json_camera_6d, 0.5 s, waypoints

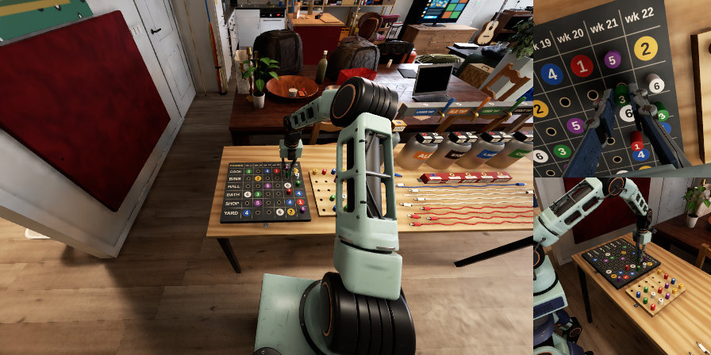R 106 -29 895, 0 65 76, 100 -2 2, 21. Base. Camera 1536, 0 -64 -77
{"arm": {"position": [0.106, -0.029, 0.895], "rotation": [-0.028, -0.763, 0.645, 1.000, -0.024, 0.016], "gripper": 0.021}, "base": [0.000, 0.000, 0.000]}

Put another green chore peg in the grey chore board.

{"arm": {"position": [0.106, -0.017, 0.909], "rotation": [-0.029, -0.763, 0.646, 1.000, -0.025, 0.015], "gripper": 0.012}, "base": [0.000, 0.000, 0.000]}
